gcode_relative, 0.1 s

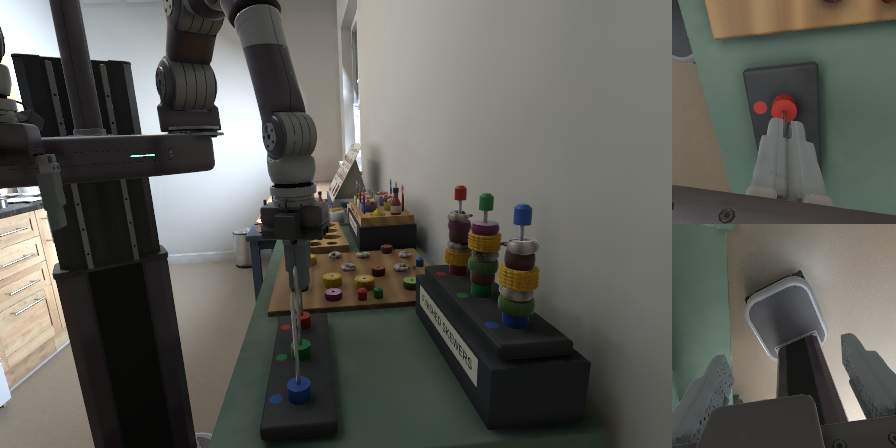R 309 -114 231, 0 0 -100, -26 -97 0, 94. L 436 231 102, -1 0 -100, 74 68 -1, 4. Base. Camera 921 -23 317, -81 55 -23, 57 82 -4

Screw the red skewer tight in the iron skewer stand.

T2 G91 G1 X0.1 Y-0.1 Z0.0 A0.1 B0.3 C-12.0 S0.3
